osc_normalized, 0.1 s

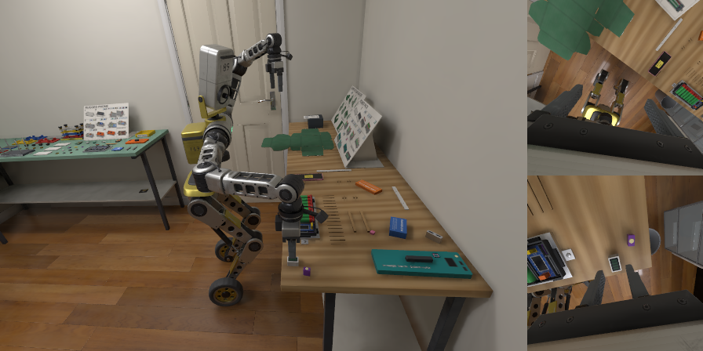R 297 -681 63, -1 1 -100, -18 -98 0, 38. L 358 80 409, 0 0 -100, 21 -98 0, 110. Base. Camera 220 -1248 612, 2 89 -46, 99 -7 -9

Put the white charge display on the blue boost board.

[0.000, 0.000, -0.005, 0.000, 0.000, 0.000, 0.31, 0.000, 0.000, 0.000, 0.000, 0.000, 0.000, -1.00, 0.000, 0.000, 0.000]
